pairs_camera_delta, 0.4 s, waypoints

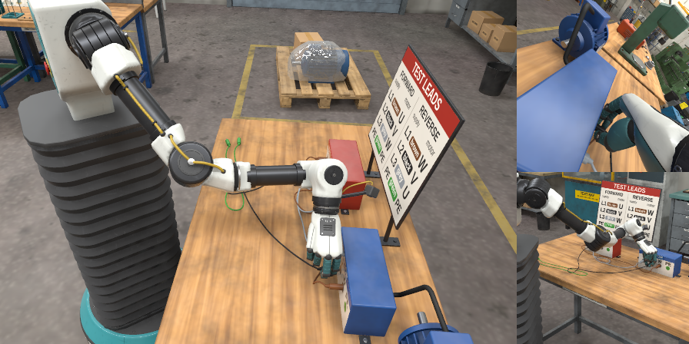R 162 225 901, -2 79 61, -6 61 -79, 9, tips 15 34 125, 25 57 126, 6 59 125, -10 43 56, -22 42 51. Base. Camera 780, 2 -79 -61

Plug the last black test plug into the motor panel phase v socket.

position x=+6 y=+0 z=+0 rotation rx=-0.1 ry=+0.1 rz=-0.1 grip=-9 thumb thumb_x=+1 thumb_y=+15 thumb_z=-5 index index_x=-2 index_y=-8 index_z=-2 middle middle_x=+0 middle_y=-5 middle_z=-2 ring ring_x=+0 ring_y=+0 ring_z=+0 little little_x=+0 little_y=+0 little_z=+0
